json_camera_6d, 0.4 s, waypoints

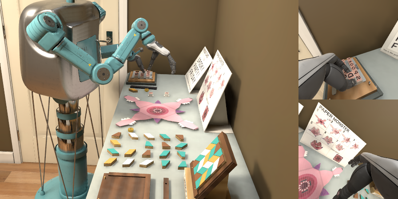R 56 -140 1598, -3 92 38, 95 14 -27, 96, tips 15 -12 123, 21 106 124, 4 106 125. L -37 -187 2159, 48 81 35, 1 39 -92, 9, tips 15 -31 124, 15 -64 125, 7 -45 63. Base. Camera 733, 3 -92 -38
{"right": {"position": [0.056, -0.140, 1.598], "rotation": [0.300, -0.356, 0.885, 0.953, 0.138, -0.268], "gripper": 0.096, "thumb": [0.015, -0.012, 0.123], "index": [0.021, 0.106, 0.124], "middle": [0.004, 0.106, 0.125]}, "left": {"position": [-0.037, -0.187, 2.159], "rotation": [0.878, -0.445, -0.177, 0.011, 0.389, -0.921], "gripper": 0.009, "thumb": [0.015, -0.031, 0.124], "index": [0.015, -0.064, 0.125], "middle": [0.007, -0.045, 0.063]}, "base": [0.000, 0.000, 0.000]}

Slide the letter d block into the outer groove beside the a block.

{"right": {"position": [0.056, -0.140, 1.598], "rotation": [0.300, -0.355, 0.885, 0.953, 0.137, -0.269], "gripper": 0.096, "thumb": [0.015, -0.012, 0.123], "index": [0.021, 0.106, 0.124], "middle": [0.004, 0.106, 0.125]}, "left": {"position": [-0.088, -0.155, 2.144], "rotation": [0.880, -0.428, -0.208, -0.034, 0.379, -0.925], "gripper": 0.000, "thumb": [0.016, -0.044, 0.120], "index": [0.018, -0.052, 0.121], "middle": [0.007, -0.045, 0.063]}, "base": [0.000, 0.000, 0.000]}
